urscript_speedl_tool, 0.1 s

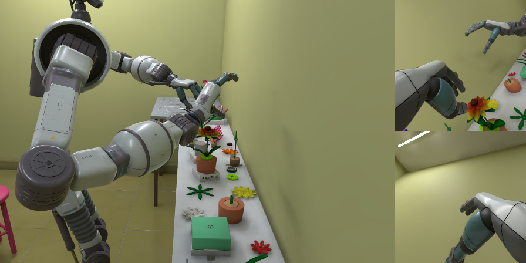R 118 257 1194, 66 19 72, 20 -98 7, 119, tips 21 -14 152, 34 129 154, 9 130 155. L 9 369 1472, 46 84 -29, -71 54 45, 27, tips 22 -34 153, 34 -81 155, 9 -81 155. Camera 692, 1 31 95, 100 -4 0

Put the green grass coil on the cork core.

speedl(in_tool([0.074, -0.134, 0.030, 0.41, 0.24, 0.06]), a=5) # right
rq_move(0) # right
set_thumb([0.000, 0.000, 0.000]) # right
set_index([0.000, 0.000, 0.000]) # right
set_middle([0.000, 0.000, 0.000]) # right
speedl(in_tool([0.000, 0.000, 0.000, 0.00, 0.00, 0.00]), a=5) # left
rq_move(198) # left
set_thumb([0.000, 0.000, 0.000]) # left
set_index([0.000, 0.000, 0.000]) # left
set_middle([0.000, 0.000, 0.000]) # left
